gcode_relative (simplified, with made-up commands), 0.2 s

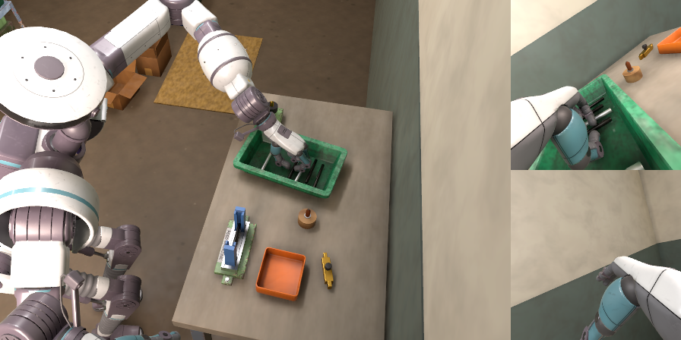R 403 -606 328, 85 5 -53, 27 -90 35, 119, tips 21 -14 152, 30 130 154, 6 130 155. L 743 45 4, 16 -10 -98, -84 51 -19, 2, tips 24 -43 132, 27 -75 135, 9 -55 93. Base. Camera 488 -842 1122, 10 62 -78, 99 -15 0

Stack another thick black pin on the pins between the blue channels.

T2 G91 G1 X0.0 Y-0.1 Z-0.5 A0.1 B0.3 C0.0 S1.5
T2 M100 (thumb) -0.1 -2.4 0.4
T2 M100 (index) 0.3 2.3 -0.1
